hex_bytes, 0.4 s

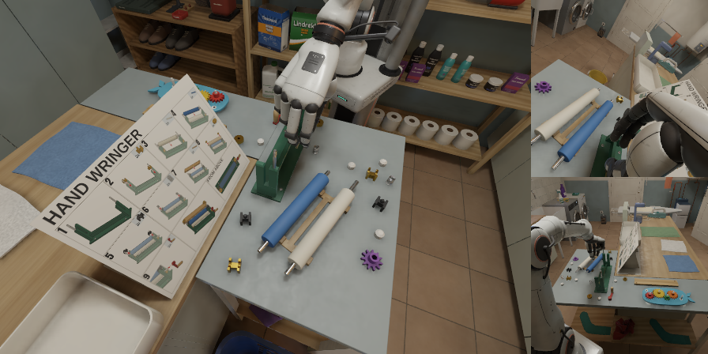R 100 418 435, 0 100 0, -53 0 -85, 28, tips 21 42 176, 33 91 178, 9 90 177, -14 57 93, -30 56 84. Base. Camera 593, 0 81 59, 100 0 0

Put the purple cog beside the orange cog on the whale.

C7D9C2867800800800CC7800800800800800800800800800800800800800800800800800800
